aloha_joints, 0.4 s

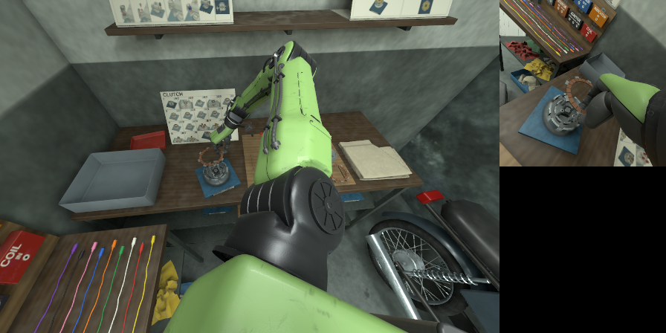R joints -53 106 77 41 69, 411 -497 182, 2 2 -100, 69 72 2, 4, tips 15 33 124, 16 59 125, 7 45 63, -10 43 56. Torso joints 848. Base. Head -66 52. Camera 81 -69 746, 25 -56 -79, -91 -41 0
[-0.925, 1.852, 1.341, 0.712, 1.199, 0.04, 0.015, 0.033, 0.124, 0.016, 0.059, 0.125, 0.007, 0.045, 0.063, -0.010, 0.043, 0.056, 0.848, 0.000, 0.000, 0.000, -1.153, 0.909]

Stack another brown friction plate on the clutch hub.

[-0.930, 1.858, 1.329, 0.738, 1.181, 0.00, 0.016, 0.048, 0.120, 0.018, 0.046, 0.121, 0.007, 0.045, 0.063, -0.010, 0.042, 0.056, 0.848, 0.000, 0.000, 0.000, -1.152, 0.909]
